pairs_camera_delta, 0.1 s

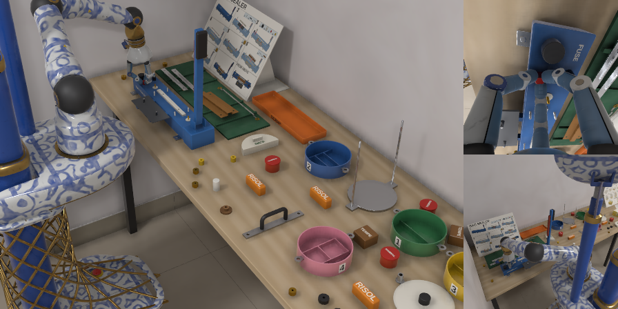R -319 -271 2425, 9 79 61, 98 -19 10, 7, tips 0 -13 145, 9 5 145, -10 6 145. Base. Camera 1245, 0 -82 -58

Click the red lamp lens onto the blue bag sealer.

position x=+0 y=+7 z=+6 rotation rx=-0.1 ry=+0.0 rz=+0.0 grip=-7 thumb thumb_x=+0 thumb_y=+16 thumb_z=-9 index index_x=-18 index_y=-12 index_z=-13 middle middle_x=+18 middle_y=-11 middle_z=-13 | base forward=+0 left=+0 turn_left=+0.0
